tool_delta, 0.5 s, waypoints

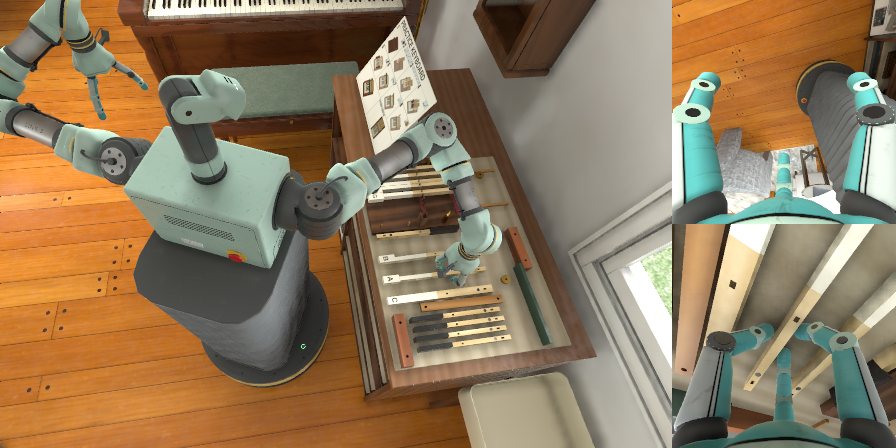R 403 1057 412, 0 100 0, -14 0 99, 28, tips 0 -22 147, 19 11 147, -19 11 147. L -581 782 814, 0 100 0, 91 0 42, 142, tips 0 82 147, 71 -41 147, -71 -41 147. Base. Camera 1082, 4 88 47, 100 -5 0

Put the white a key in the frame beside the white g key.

R500500500500500499476t500507500i494496500m506496500 L499500500500500500500 B500500500
